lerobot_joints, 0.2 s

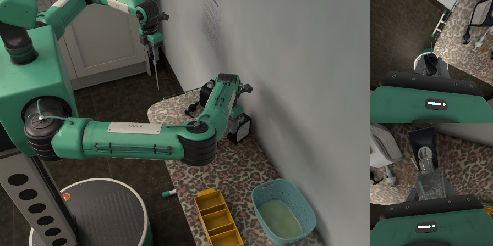R joints 90 29 -105 84 90 -75 -144, 659 -141 847, 2 0 -100, 35 -94 1, 56. L joints 88 58 -85 120 -89 92 -100, 495 258 958, -1 -1 -100, 30 -95 1, 31. Torso joints 597. Base. Camera 235 -1018 1882, 19 67 -72, 94 -34 -6
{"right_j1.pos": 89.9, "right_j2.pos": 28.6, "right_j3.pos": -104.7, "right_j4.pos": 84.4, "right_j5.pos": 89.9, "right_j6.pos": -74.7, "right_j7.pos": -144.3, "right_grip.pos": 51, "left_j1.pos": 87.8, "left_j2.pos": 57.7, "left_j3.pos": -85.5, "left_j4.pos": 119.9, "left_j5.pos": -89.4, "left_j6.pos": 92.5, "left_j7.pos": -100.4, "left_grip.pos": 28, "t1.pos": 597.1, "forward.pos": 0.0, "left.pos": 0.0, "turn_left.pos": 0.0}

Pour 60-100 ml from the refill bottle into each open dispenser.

{"right_j1.pos": 90.0, "right_j2.pos": 28.4, "right_j3.pos": -104.7, "right_j4.pos": 84.2, "right_j5.pos": 90.3, "right_j6.pos": -75.3, "right_j7.pos": -144.3, "right_grip.pos": 45, "left_j1.pos": 87.8, "left_j2.pos": 57.7, "left_j3.pos": -85.5, "left_j4.pos": 120.0, "left_j5.pos": -89.4, "left_j6.pos": 92.5, "left_j7.pos": -100.4, "left_grip.pos": 0, "t1.pos": 597.2, "forward.pos": 0.1, "left.pos": 0.0, "turn_left.pos": 0.0}
